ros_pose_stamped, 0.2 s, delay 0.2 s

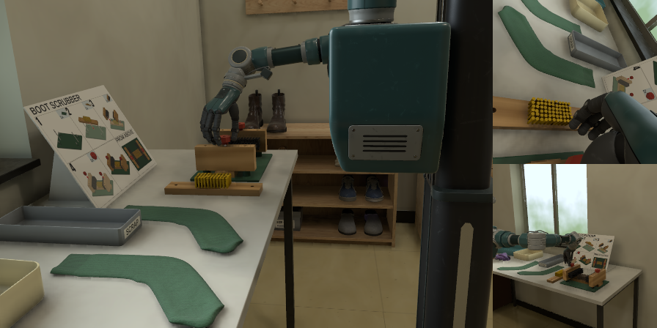R 423 -423 888, 0 0 -100, 48 88 0, 47, tips 19 16 125, 21 78 125, 4 78 126, -12 78 122, -28 80 109. Base. Camera 72 806 1176, 22 -94 -27, -97 -22 -5
pose: {position: {x: 0.4225, y: -0.4233, z: 0.8883}, orientation: {x: -0.245, y: -0.969, z: 0.000, w: 0.000}}
gripper: {position: 0.0467}
thumb: {thumb_x: 0.0186, thumb_y: 0.0161, thumb_z: 0.1246}
index: {index_x: 0.0212, index_y: 0.0776, index_z: 0.1253}
middle: {middle_x: 0.0040, middle_y: 0.0781, middle_z: 0.1256}
ring: {ring_x: -0.0124, ring_y: 0.0782, ring_z: 0.1219}
little: {little_x: -0.0276, little_y: 0.0802, little_z: 0.1094}
base: {forward: 0.0000, left: 0.0000, turn_left: 0.000}

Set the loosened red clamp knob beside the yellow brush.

pose: {position: {x: 0.4296, y: -0.4507, z: 0.8881}, orientation: {x: -0.330, y: -0.944, z: 0.000, w: -0.001}}
gripper: {position: 0.0330}
thumb: {thumb_x: 0.0147, thumb_y: 0.0238, thumb_z: 0.1245}
index: {index_x: 0.0212, index_y: 0.0701, index_z: 0.1253}
middle: {middle_x: 0.0041, middle_y: 0.0696, middle_z: 0.1256}
ring: {ring_x: -0.0124, ring_y: 0.0698, ring_z: 0.1219}
little: {little_x: -0.0277, little_y: 0.0744, little_z: 0.1094}
base: {forward: 0.0001, left: 0.0000, turn_left: 0.001}
